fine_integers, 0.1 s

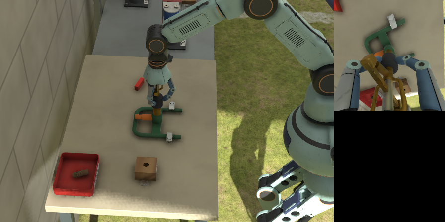R 540 58 978, 0 0 -100, -66 75 1, 35, tips 0 -27 145, 22 12 145, -22 12 145. Base. Camera 310 1494 2265, 10 -73 -68, -99 -15 1
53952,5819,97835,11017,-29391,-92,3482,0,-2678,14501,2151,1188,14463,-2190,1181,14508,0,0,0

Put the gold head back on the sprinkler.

53913,5786,96960,11020,-29410,-83,2025,0,-705,13625,-274,-278,12965,430,-228,12942,-20,-8,0
